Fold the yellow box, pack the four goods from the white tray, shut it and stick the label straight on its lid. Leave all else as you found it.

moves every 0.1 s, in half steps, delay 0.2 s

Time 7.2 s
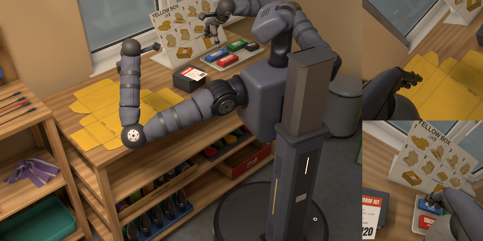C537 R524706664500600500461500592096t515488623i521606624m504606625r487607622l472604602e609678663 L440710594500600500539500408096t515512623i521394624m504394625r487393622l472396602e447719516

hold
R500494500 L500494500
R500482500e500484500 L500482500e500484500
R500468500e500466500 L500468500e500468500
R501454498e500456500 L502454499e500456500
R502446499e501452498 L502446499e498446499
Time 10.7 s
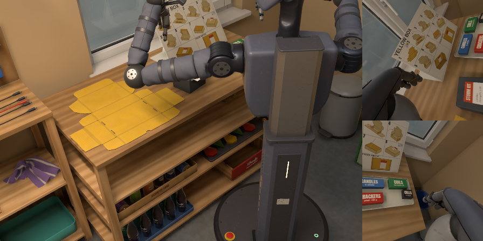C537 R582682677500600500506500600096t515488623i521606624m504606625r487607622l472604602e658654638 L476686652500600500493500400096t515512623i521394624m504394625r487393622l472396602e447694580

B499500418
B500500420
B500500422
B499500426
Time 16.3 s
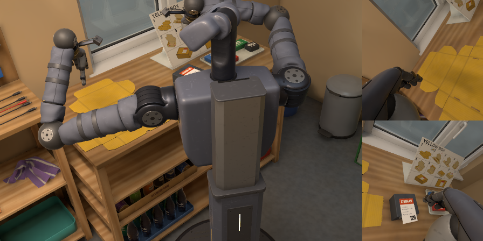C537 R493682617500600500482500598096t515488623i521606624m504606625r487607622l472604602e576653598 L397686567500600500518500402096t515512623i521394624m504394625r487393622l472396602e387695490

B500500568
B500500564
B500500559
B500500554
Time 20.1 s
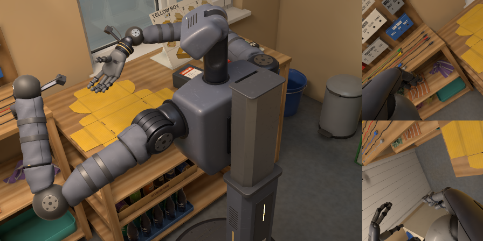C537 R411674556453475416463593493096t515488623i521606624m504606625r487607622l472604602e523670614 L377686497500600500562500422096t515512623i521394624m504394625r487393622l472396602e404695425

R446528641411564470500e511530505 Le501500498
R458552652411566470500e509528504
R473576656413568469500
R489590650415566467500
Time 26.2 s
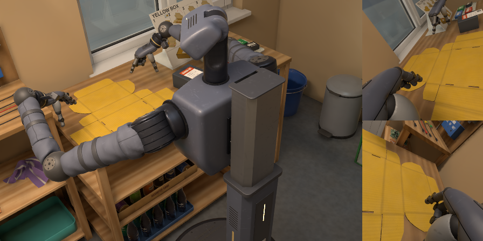C537 R443733652489599498402489484072t515488623i515605624m506544574r490540566l479539560e538693618 L376726567524596514478519404096t515512623i521394624m504394625r487393622l472396602e394708471

L510520571505520522500e499472558
L505516561503516521500e499468551
L501512552503514521500e501470544
L495506542503512521500e502474538
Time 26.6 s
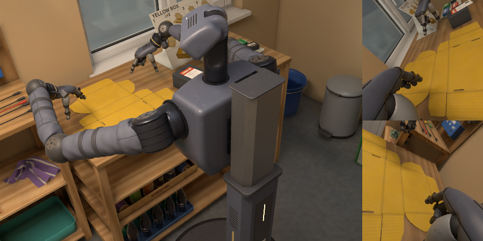C537 R443733652489599498402489484072t515488623i515605624m506544574r490540566l479539560e538693618 L378731584512598514461518410096t515512623i521394624m504394625r487393622l472396602e394702485

L495502536503510519500e502476532
L493502527502508515500e502478523
L495500519501504511500e502484517
L495498511500502508500e501488511
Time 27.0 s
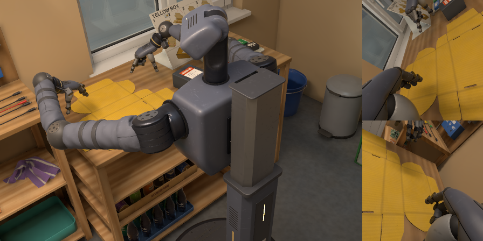C537 R443733652489599498402489484072t515488623i515605624m506544574r490540566l479539560e538693618 L377733593499599516451513414096t515512623i521394624m504394625r487393622l472396602e394695494

L498500506
hold
hold
hold
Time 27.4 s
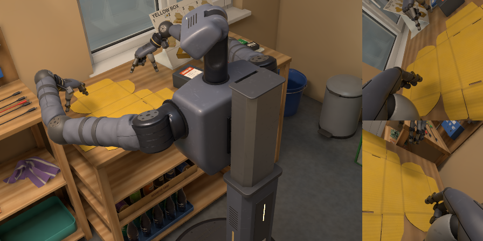C537 R443733652489599498402489484072t515488623i515605624m506544574r490540566l479539560e538692618 L376733595495599516449511415096t515512623i521394624m504394625r487393622l472396602e395693497

hold
Li499500500m500513500r500505501
Li496500500m500539491r500528499l501515506
Li495500500m501555468r501560477l505546502
Li496500500m502544454r502557452l507562477
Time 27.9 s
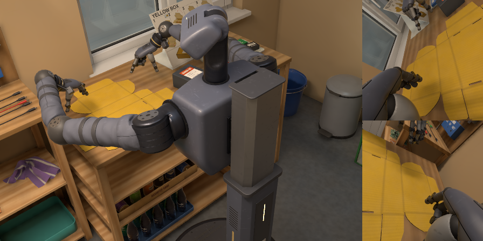C537 R443733652489599498402489484072t515488623i515605624m506544574r490540566l479539560e538693618 L376733595495599516449511415096t515512623i520394624m504403625r487398622l472396603e395693497

Lm502520462r506530449l506544454
Lr502505474l504515459
Lr500500494l501500482
Lr499500496l501499494
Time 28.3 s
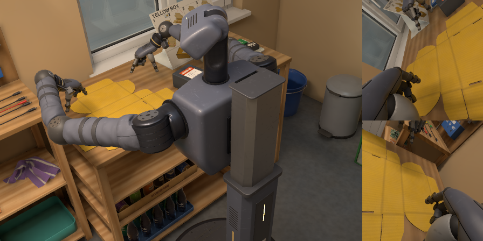C537 R443733652489599498402489484072t515488623i515605624m506544574r490540566l479539560e538693618 L376733595495599516449511415072t515512623i516395624m506456577r490460572l478463571e395693497

R500516500t500506501i500489501 L500516500t500494501i500511501
R500556500t500512502i500484500 L500556500t500488501i499517499r500500497
R500592500t500513501i500486496 L500590500t500487501i500515496
R500604500t500511497i500486485 L499602502t500489498i500514485
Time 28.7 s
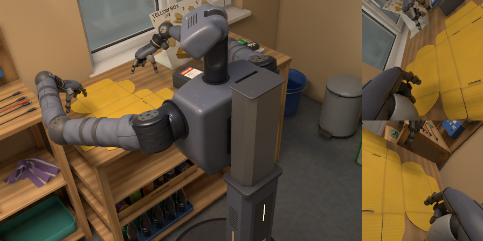C537 R443735652489599498402489484064t515492624i515597625m506544574r490540566l479539560e538693618 L376735595495599516449511415064t515508624i515403625m506456575r490460567l479461560e395693497

R500586500t500510491i501488484 L500586500t500489491i501511484
R500544500t500512484i500497492 L501546498t501487483i500503492
R500510500t501510486i501498497 Li500502496
R501498498t500505499i501496498r500501499 Lt499497498m500500499
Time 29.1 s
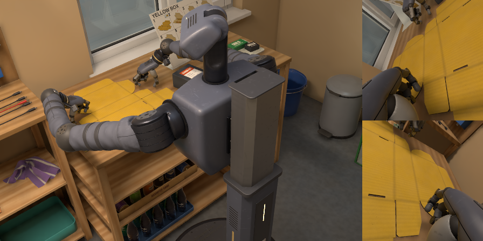C537 R443755652490599498402489484037t516509619i516578609m506544574r490540566l479539560e536703615 L376755595495599515449511415037t516491619i516422609m506456575r490460566l479461560e398703499

Rt499498502i500499498 Lt499494503i502510496m500500497r500499498l500500498
Rt500503497i500498499 Lt500498497i500501500m499500500r500500499l499500500
R500500500t500499496i500501500 L500500500t500495496i500504499m500500499r500500499l500500499
R500510500t500501497i500499500 L502510501t500501496i499496502m500500501r500500501l500500501
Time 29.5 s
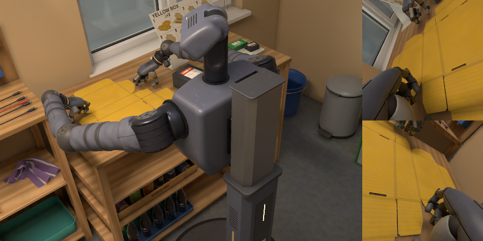C537 R443755652489599498402489484030t516515613i516576608m506544574r490540566l479539560e535703614 L376755595495599516449511415028t516484612i516426607m506456573r490460566l479461559e399703499

R499524502t500504500i501494499m500500498r500500499l500500499 L502526501t500502499
R499532502t500500499i500501500m500500501r500500501l501500500 L501532502t500502499i499496501m500500501
R499530502500498500500t501500498i500502500m500500501 L499530502e505506505
R498522499t500499498r500500501l500500501 L501522502
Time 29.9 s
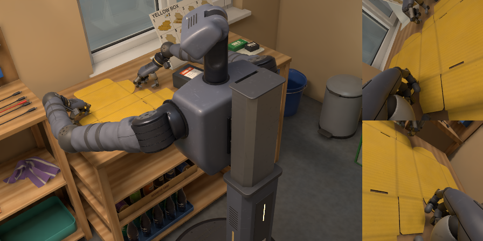C537 R443759652489599498402489484025t516518608i517573607m506544573r490541565l478539559e534704614 L376759595495599516449511415027t516482607i516424608m506456574r490460566l478461559e399704500

R498512499 L502512501
R497506497 L505506503
R491506494 L509504506
R488506491 L510502509
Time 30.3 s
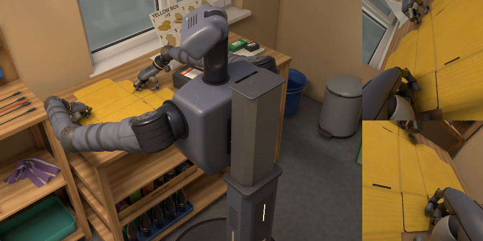C537 R442762652489599498402489483028t516517606i516576607m506544575r490540566l479539560e532706612 L376763596495599516449511415028t516482607i516423608m506456574r490460566l478461560e400706501

R488506491t501500500 L508502508
R490506485 L504502499
R489506479e508500502 L501502490
R489506472 L496502482
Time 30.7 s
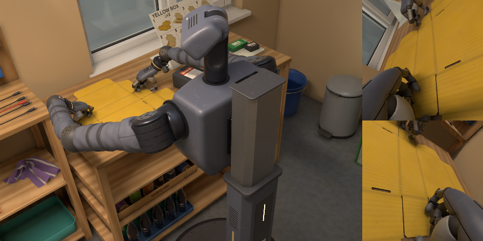C537 R441762651490599499402490483028t515517607i516576607m506544575r490540566l478539560e531706612 L378763597494599516449511415028t515483607i516423608m506456574r490460566l478461560e401706502

R489506472t504501499 L495502480t502499499
R489506472 L497502481
R489506472 L496502482t502499499
R489500479t505501499 L501496490t502499499
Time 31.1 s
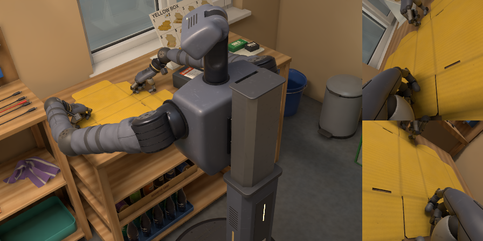C537 R439762647490599499402490483028t514517607i516576607m506544575r490540566l478539560e533706612 L377763593494599516449510415029t515483607i516423608m506456574r490460566l478461560e399706498

R491490485 L504488499
R492482490 L507478506
R490474491 L510472509t502498499
R488470489t503502499 L513470512501498498500
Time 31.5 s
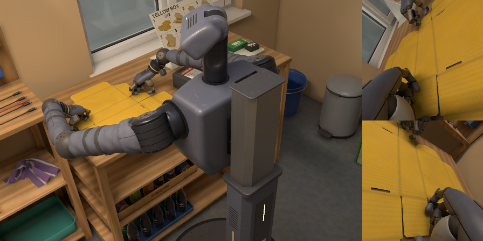C537 R438762644490599499402490483028t516517607i516576607m506544575r490540566l478539560e534706613 L376762590494599515449510415029t516484607i516423608m506456574r490460566l478461560e398706494

R485468486 L516468517499496496500t502497498
R482470483t503503499 L518468519500494494500t502496498
R478470480 L521470522500492494500
R475476477 L524476525498492493500t502496498
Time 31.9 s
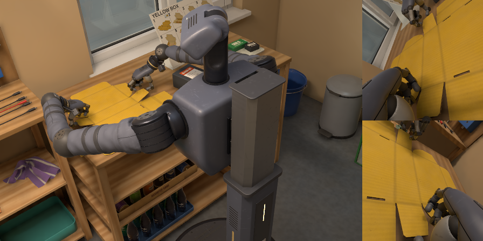C537 R437755643490599499402490483028t516516607i516576607m506544575r490540566l478539560e535704614 L377755591495599515451510413030t516485607i516423608m506456574r490460566l478461560e397704494

R473482476 L526482526498490491500t502496498
R468490473497502503500 L529492530501488490500
R464498472498504508500 L529500532503488488500e503500505
R471508476498504508500 L523510525504490491500
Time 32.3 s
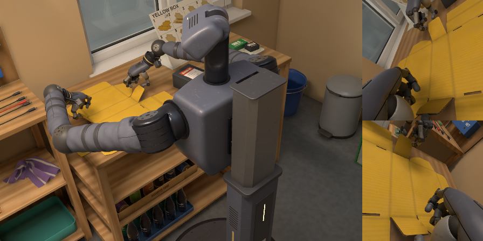C537 R433748640489599499402489483027t516518606i516576607m506544575r490540566l478539560e533701614 L381748595499599513458512410026t516481605i516423608m506456574r490460566l478461560e396701495

Lt501502501
R493522496t502498501 L497520503t500504501
Rt502497501 Lt500505502
Rt502496501 Lt500505502
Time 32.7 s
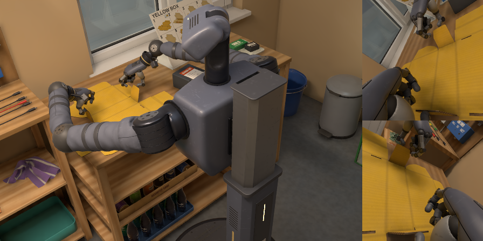C537 R429745636485599498402485485024t517521605i516576607m506544575r490540566l478539560e532701614 L385746599503599516463516408023t517478604i516423608m506456574r490460566l478461560e396700496

R489522493499500502500t501495502 L502522507501498498500t500505502
R476522481497504510500 L516522519506492493500
R464526472496508514500t501495502e504520493 L529526532511486488500t500504501
R460536471496514514500t501495502e502522492 L534534538513482491500
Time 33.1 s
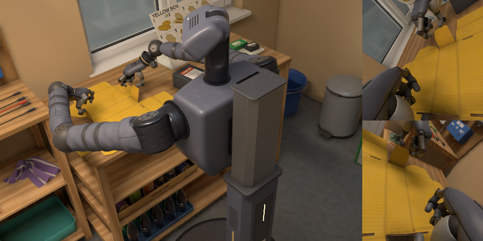C537 R428745635483599498403483485025t517519606i516576607m506544575r490540566l478539560e532701614 L385745599503599517465517408027t516482606i516423608m506456574r490460566l478461560e396700496

R460546473496516514500t500493502 L532544535514482493500t500506501
R465546476497516518500 L530540535518484494500
R473528476499512518500t499498500 L528528526517488498500
R485528479501508513500t499500499 L523528514513492499500t499500500
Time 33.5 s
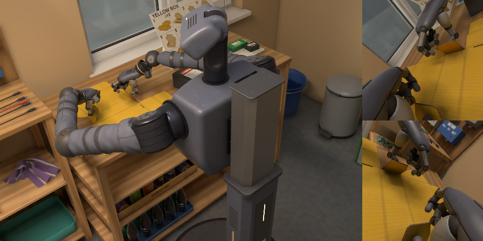C537 R419751630473596498404473495030t518515607i516576607m506544575r490540566l478539560e531706612 L392751607507596526478527406031t517485607i516423608m506456574r490460566l478461560e398705495

R487534486501504511500t499501499 L516534510509496498500
R489538493500502508500 L506538508507498498500t500499499
R495532497t500501499 L503534505506500500500t500498499
R497522497499500502500 L502520501
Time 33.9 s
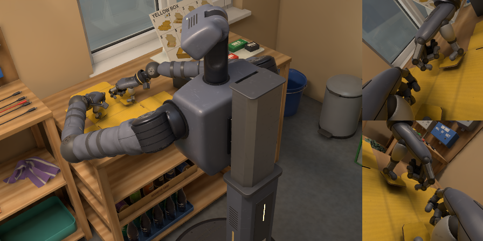C537 R415757626464593500407464500030t516515607i516576607m506544575r490540566l478539560e531712609 L397757611507594535483535408031t516485607i516423608m506456574r490460566l478461560e400711495

R498514499501498498500t501500500 L500512500498502499500
R503486505501496490500 L494484498490502499500t502500500
R511460513500494484500t502499500 L484458490485506502500
R527444524501492482500 L473444476482510504500e477448502
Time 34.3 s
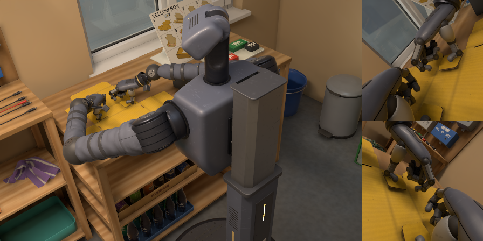C537 R415758626465594500406465500027t515518606i516576607m506544575r490540566l478539560e531713608 L397758611506593535483536408028t515483606i516423608m506456574r490460566l478461560e402714495

R542452530501490482500 L464452464480512505500
R548470537501488482500e509462519 L455470459480512505500
R551480536501486482500t499500500 L458478456482512504500
R558466522500486484500 L472464447484512504500
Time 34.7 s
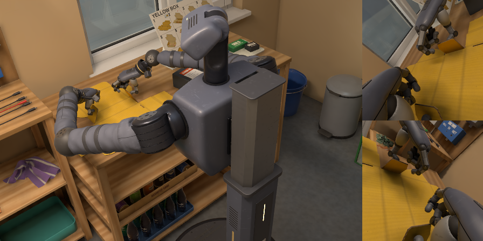C537 R422748631478597499403478493028t517517607i516576607m506544575r490540566l478539560e531705612 L390749604505598521475522406028t516483606i516423608m506456574r490460566l478461560e397704495

R567454503501488488500 L488454437487512503500
R581470500502492492500 L489472423493508502500
R586498504 L481498414496504501500
R589516507 L474518410
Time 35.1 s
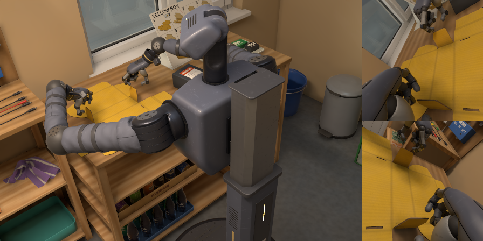C537 R436741635488599499402488484028t516517607i516576607m506544575r490540566l478539560e538699617 L385741592504599511467512406028t516483606i516423608m506456574r490460566l478461560e394698491

R591526509e587506506 L474526410
R589534507 L479534414
R586544502 L484542417e503502426
R582552501 L486552420
